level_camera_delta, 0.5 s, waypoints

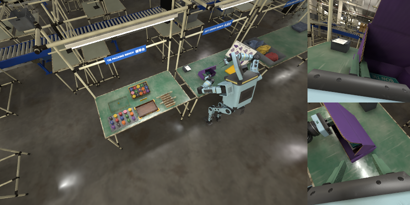R 1076 1522 1642, -59 80 9, -10 -18 98, 73. L 811 1630 1559, -47 0 88, 88 -3 47, 2. Base. Camera 2548, -3 85 52, 100 4 0

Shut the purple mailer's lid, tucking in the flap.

R443415501493470454500 L499501500500500499498 B500500500
